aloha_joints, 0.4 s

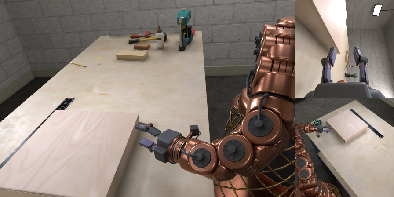R joints -19 20 -6 17 -66 32 38, 681 -32 121, 19 -97 -16, 3 -15 99, 46. Torso joints 547. Camera 925 420 557, -44 -73 -52, -82 57 -10
[-0.330, 0.345, -0.111, 0.292, -1.156, 0.556, 0.671, 0.48, 0.547]

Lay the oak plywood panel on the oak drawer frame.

[-0.404, 0.281, -0.033, 0.283, -1.028, 0.537, 0.468, 1.00, 0.547]
